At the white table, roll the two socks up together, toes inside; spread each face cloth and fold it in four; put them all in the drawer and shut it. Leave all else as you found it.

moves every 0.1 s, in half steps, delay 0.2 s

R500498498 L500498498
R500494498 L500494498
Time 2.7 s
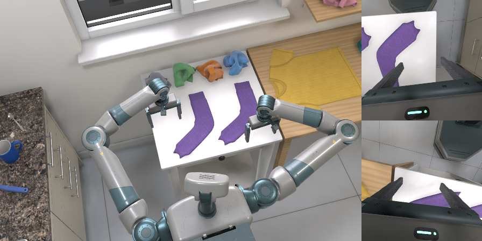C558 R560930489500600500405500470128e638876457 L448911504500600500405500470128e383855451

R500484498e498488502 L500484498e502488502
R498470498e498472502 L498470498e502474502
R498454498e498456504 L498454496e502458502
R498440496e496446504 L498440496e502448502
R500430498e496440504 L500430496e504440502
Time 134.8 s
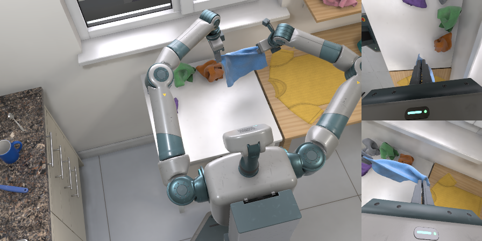C558 R562866567476586544589500546004e652827499 L514866557514599503470501596003e453805486

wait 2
R500500502 L496500501
R498504508 L494504509
R495514521 L491512521502498500500
R492524533 L489522532504498501500
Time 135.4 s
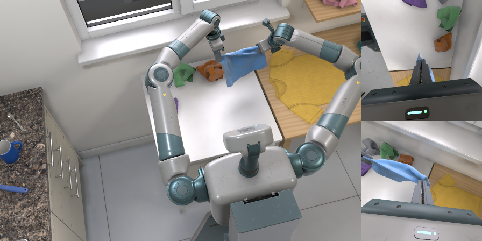C558 R562866567476586544589500546004e652827499 L514866557514599503470501596003e453805486

R488540542 L486538542508500502500e521530515
R490552545 L486554544510500502500e517534516
R494566527502502500500 L488566528514500503500e492528508
R500572502504504501500 L495574503518500504500
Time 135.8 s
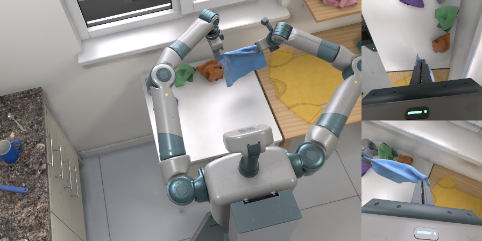C558 R561870572476587544589501546004e649829501 L513869561513599504470500595003e456808488

R506572473506504501500 L502572474520500504500
R509566451506504501500e533532481 L507564450518500504500
R514562440506504501500e536526475 L510560437516500502500
R513560435504504501500 L511558433516500502500
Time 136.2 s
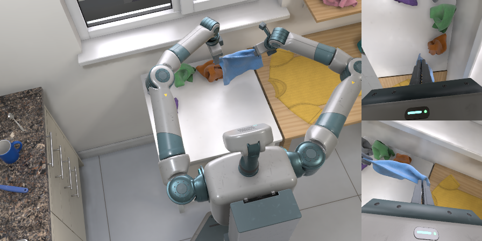C558 R561881575476586546589500545004e650834502 L512881564511599512470492595003e452811488

R515560436504504501500 L509560432516500502500e468492489
R515560436504504501500 L511560435516500504500
R514560438504504501500 L510560437516500504500
R515562436506504501500 L511560435518500504500
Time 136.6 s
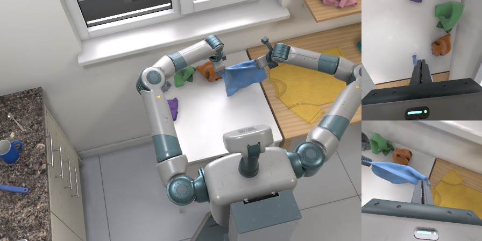C558 R563891565476584549590500543004e656839497 L514891555509597521471482594003e444809486

R512562437505504503500 L511560435520500502500
R514562438505504503500 L511560435520500502500
R514560438506504501500 L511560435520500502500
R515560436506504501500 L511560435518500504500e521502507
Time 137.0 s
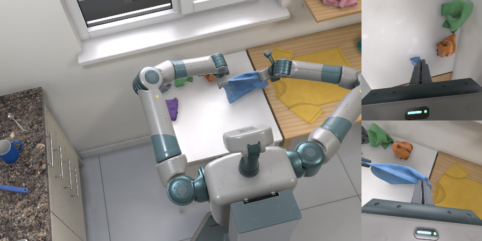C558 R565901556476582552591500542004e661844493 L516901545507595531471472592003e442807485

R513558435506504501500 L513560435518500504500
R515560436504504501500 L513558435518500504500
R514560438504504501500 L511558433520500504500
R514560438504506501500 L511560433520500504500
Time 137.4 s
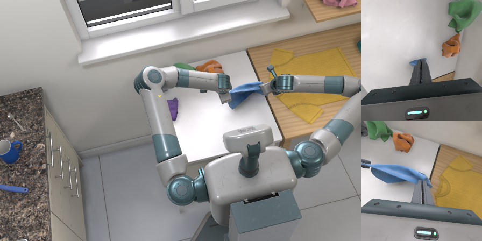C558 R567911546476580555592500540004e665850489 L518911536505591541472462588003e445807485

R514560438504506501500 L511560435521500505500
R514560438504506501500e515534481 L512558437522500503500
R514560438504504501500 L513558435522500503500
R514558438504504501500 L512554437522500503500
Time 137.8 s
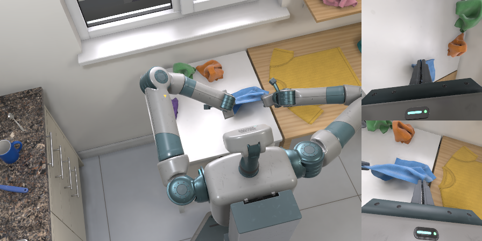C558 R569920536476579557593500538004e668856485 L520920526503586550473452584003e449813488

R511552443504504501500 L511548443520500504500
R511544453 L509540453518500504500e558556517
R508534467 L506528464514500503500e544540512
R507524479 L503518476
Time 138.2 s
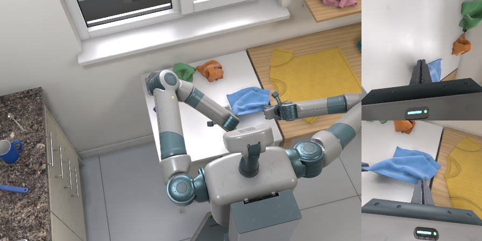C558 R571930527477577559593500536004e670862482 L523930516501580560474442577003e457824493

L501508486
R501504494 L498504491
hold
hold
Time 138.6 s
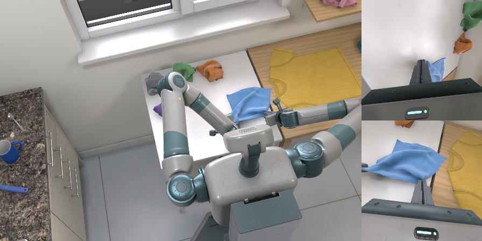C558 R572935523477577560593501536004e670865480 L524934512500576565475437574003e463829494

hold
R501500496498502500538
R501500496497502497500
R499494494493500496500
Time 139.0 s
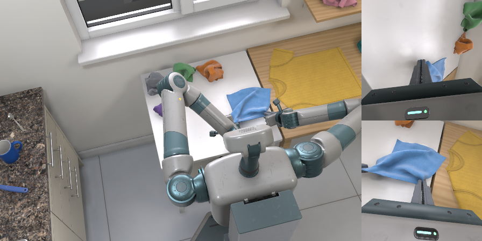C558 R572935523477577560593501536004e671865480 L524934511500576565475437574003e463830494

R497486493489500495500
R498476491485500495500
R498468489481500494500
R497462487481500492500
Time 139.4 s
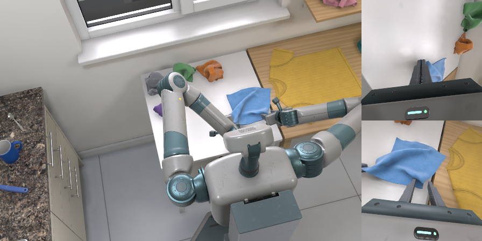C558 R573934522478580557594500535042e670864481 L524934511500576565475437574003e463830494

R497458487481500492500e486458526
R494456488481500492500
R496456491483500492500
R495462493485500495500
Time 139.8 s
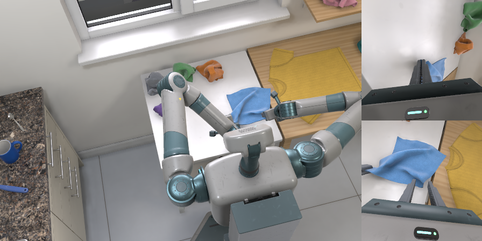C558 R572928520482586548594500535042e668860484 L524934511500576565475437574003e463830494

R497468493489500495500
R497476495490500498500
R497482497
R498490498
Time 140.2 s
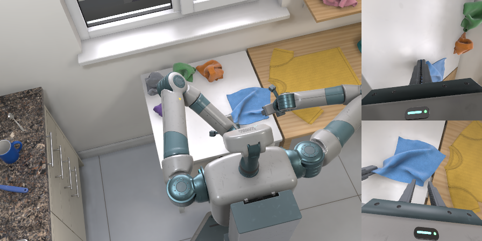C558 R572923519484590541594500535042e666854487 L524934511500576565475437574003e463830494

hold
hold
hold
hold
hold
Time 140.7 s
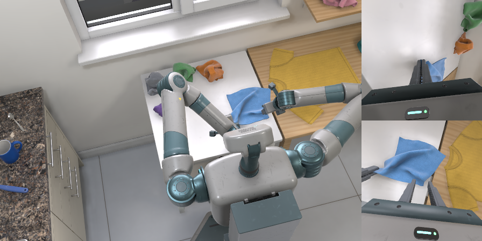C558 R572921519485591539594501535042e666852488 L524934511500576565475437574003e463830494

R497498497
hold
R497498497500500498500
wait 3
R497500497498502500471
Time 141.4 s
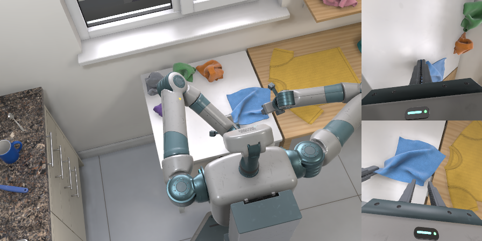C558 R572921519485591539594500535042e666852488 L524934511500576565475437574003e463830494

R497502497496502499500
R495510497490504498500
R493516494487506495500
R492526492479508493500
R490534490473510492500
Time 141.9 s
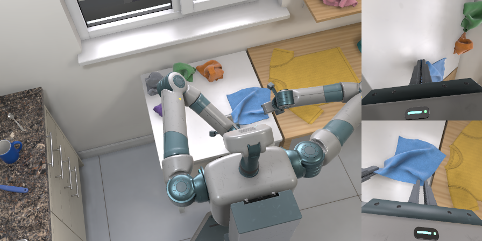C558 R571922519486592537594500534013e665853489 L524934511500576565475437574003e463830494

R490540490469512491500
R492542492470514489500
R495546495472512489500
R495546497471510491500e465512527
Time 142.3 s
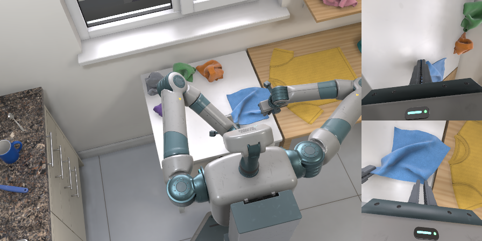C558 R570927518491596525596501529013e660854494 L524934511500576565475437574003e463830494

R497542497475506494500e471512520
R496534499480504496500e476508517
R498524500486504497500
R498516500
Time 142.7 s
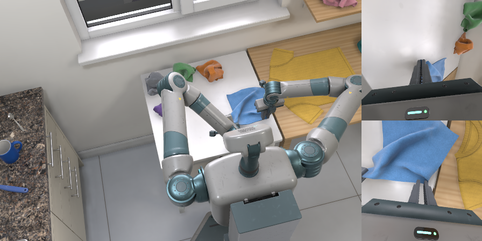C558 R569935518497600509597500523013e654856498 L524934511500576565475437574003e463830494

R500508500496502499500
hold
hold
hold
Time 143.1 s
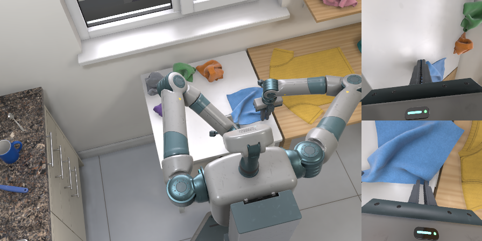C558 R569938518499600503598500521013e652857500 L524934511500576565475437574003e463830494

R499506496 L498498498
R500506492 L497498493
R499506485 L497498487498500500500
R499506477 L496500481494500499500
R500506465 L496500470492500498500
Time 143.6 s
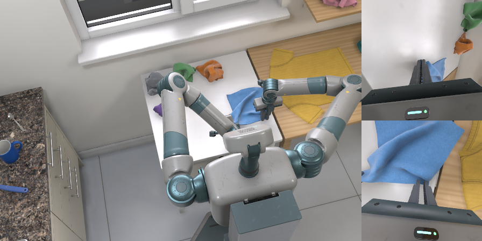C558 R569938518499600503598501521013e652857500 L524934511500576565475437574003e463830494

R499506459 L494500464488500497500
R498506452 L493500457488500497500
R498506452 L491500457486500497500
R497506452 L489500457486500497500
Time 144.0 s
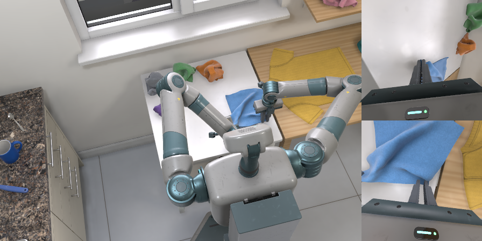C558 R569938514499600504598501521013e653857499 L523934507501579562475440576003e462830494

R494506454 L485500456484500496500
R492506455 L483500455484500496500
R492506455 L483500455484500496500e475490494
R491506459 L481500457486500497500
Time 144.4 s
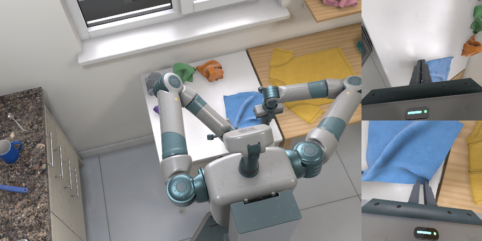C558 R568938508499600504598501521013e653858499 L522935501502583556473447580003e459829494

R491506459 L481500459486500497500
R490506465 L482500463486500497500
R491506469 L485498468488500497500
R493506478 L487498477
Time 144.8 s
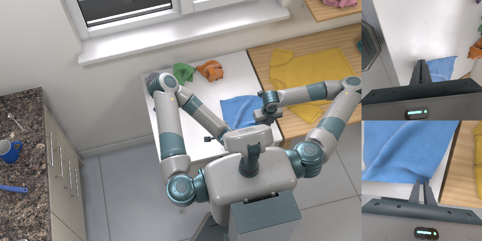C558 R567938502499600504598501521013e652859499 L519935494504587549473454584003e454828493

R495506485 L491498484494500499500
R498506489
hold
L497498497
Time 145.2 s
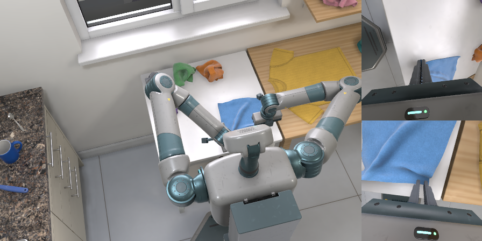C558 R565938498499600504598501521013e650860500 L517935490505589544472458587003e451828492

hold
hold
L498498498502500500515
hold
hold
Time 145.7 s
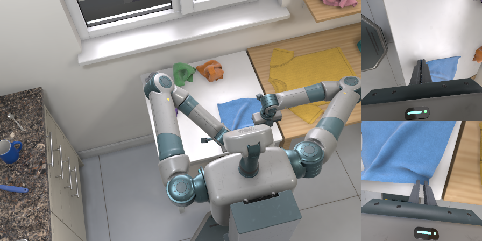C558 R565938498498600503598501521013e650860500 L517935489505590543472459587003e451827492

hold
L498500498
hold
hold
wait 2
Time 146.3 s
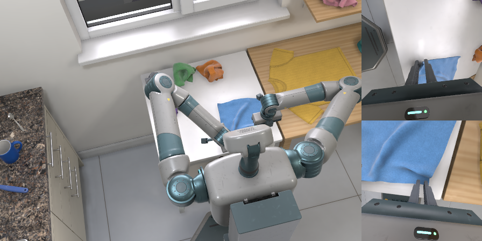C558 R565938498499600503598501521013e650860500 L516935489505590544472459587018e451828492

hold
L498498500
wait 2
R501500496 L497496493
R501494496 L495494485
R501480496e497482503 L492486472
R499468496500496498500 L488480462498500500500
R498460498500484498500 L483472467494500499500
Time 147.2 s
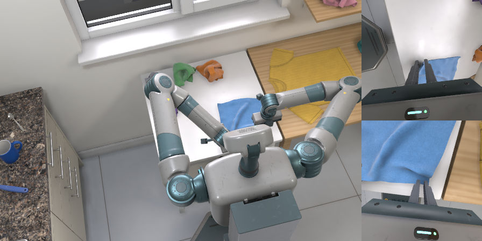C558 R566937498499600503598501521013e650860500 L516934488505590544472459587018e451828492

R498460500498470498500 L478468479488500497500
R500464502498460500500 L477466493484498496500
R501470504496454499500 L477464501482498496500
R503476507498454500500 L480464508482500496500e446440467
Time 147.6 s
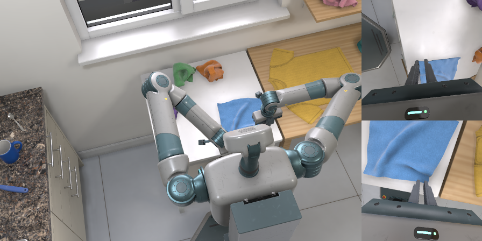C558 R566932498499600503595500531013e650856501 L513930484505591541472462588018e448825491

R503478507498454498500 L479466512482500496500
R503482507498454498500 L482468516484500496500
R503484507498452498500 L483472519484500496500
R503488507498452500500 L485476521484500496500
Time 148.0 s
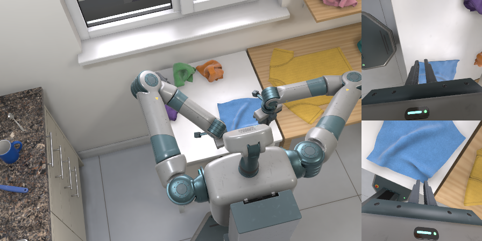C558 R566928499499600501584500554013e651853501 L510925485507595532471472591018e439815486

R503490507498452500500e500486500 L486480524484502498500
R503490507498454500500e500488500 L488482526485502501500
R503490507500454500500e500484500 L489484530487502501500
R503492507500454500500 L486486534489502504500
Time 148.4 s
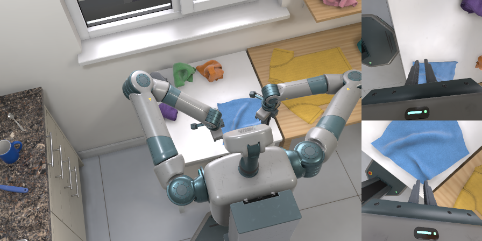C558 R567926500500600500566500575013e651851501 L508921489508597523471480594018e433809482

R503492505500454500500 L483486537489504504500
R501492504500454500500 L483486539489504504500
R501492504500454500500 L484488544489504504500
R501492504500454500500 L483488547488504506500
